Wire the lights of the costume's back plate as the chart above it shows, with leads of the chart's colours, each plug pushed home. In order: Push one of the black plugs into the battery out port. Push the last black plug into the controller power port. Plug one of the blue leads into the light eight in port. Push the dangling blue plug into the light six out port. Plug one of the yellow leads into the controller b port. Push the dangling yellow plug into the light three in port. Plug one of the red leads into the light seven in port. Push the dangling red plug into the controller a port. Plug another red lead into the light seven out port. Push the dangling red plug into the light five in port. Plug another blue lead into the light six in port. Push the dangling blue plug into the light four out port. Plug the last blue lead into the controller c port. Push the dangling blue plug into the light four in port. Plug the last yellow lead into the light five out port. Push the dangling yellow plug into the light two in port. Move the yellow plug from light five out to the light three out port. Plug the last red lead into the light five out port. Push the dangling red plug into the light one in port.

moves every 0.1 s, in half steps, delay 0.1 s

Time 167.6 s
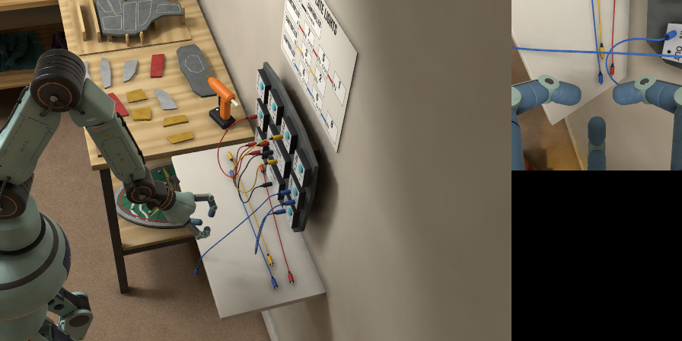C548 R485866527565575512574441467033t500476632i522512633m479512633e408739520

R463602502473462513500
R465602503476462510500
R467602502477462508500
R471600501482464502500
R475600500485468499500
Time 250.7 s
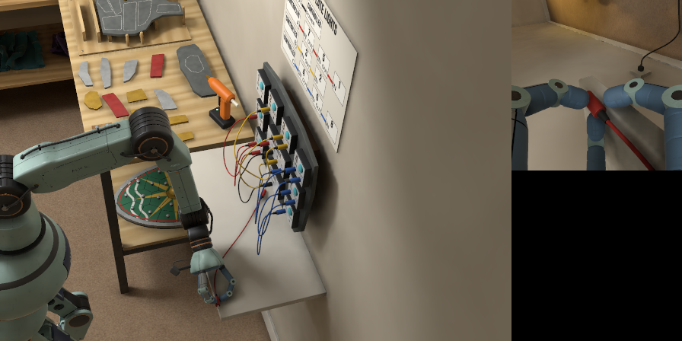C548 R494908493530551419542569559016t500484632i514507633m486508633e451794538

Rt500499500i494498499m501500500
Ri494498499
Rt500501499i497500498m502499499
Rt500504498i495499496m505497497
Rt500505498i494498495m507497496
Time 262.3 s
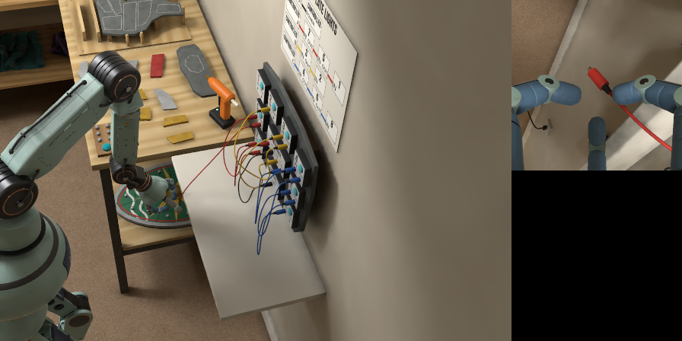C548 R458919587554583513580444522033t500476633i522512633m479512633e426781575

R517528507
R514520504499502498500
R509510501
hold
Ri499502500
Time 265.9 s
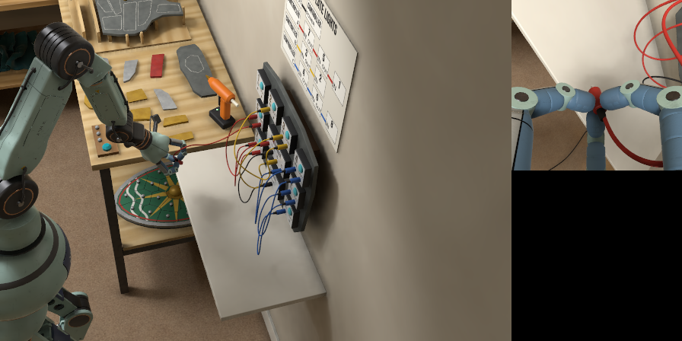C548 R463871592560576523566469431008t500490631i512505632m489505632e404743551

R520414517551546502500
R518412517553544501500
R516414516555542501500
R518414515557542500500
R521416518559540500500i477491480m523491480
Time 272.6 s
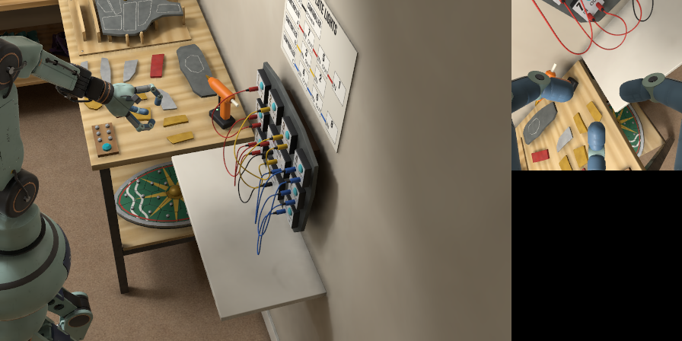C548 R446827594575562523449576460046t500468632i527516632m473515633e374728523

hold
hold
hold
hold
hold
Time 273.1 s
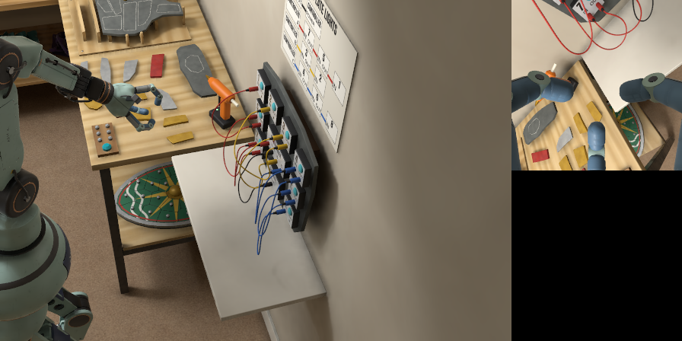C548 R446827594575562523449576460046t500468632i527516632m473515633e374728523

done
